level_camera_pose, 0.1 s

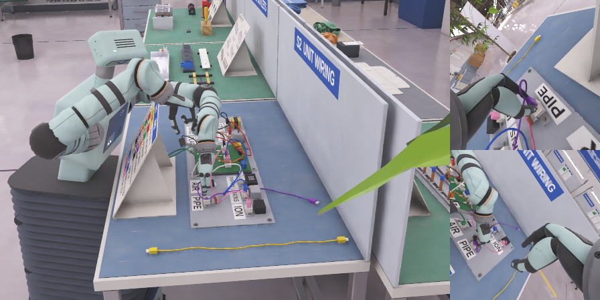R -119 560 1365, 7 100 -2, 94 -6 34, 19, tips 13 17 105, 13 61 105, 5 36 62. L -77 809 1466, 0 100 0, -9 0 100, 5, tips 13 -27 105, 13 -52 105, 6 -37 55. Base. Camera 1660, -1 42 91, 100 2 0
R470640591507600498594494534019t500500500i500500500m500500500 L481702617500600500491500600005t500500500i500500500m500500500 B500500500

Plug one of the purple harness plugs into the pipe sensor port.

Rm500500499 L482702617500600500491500600000t500494499i500505499m500500499
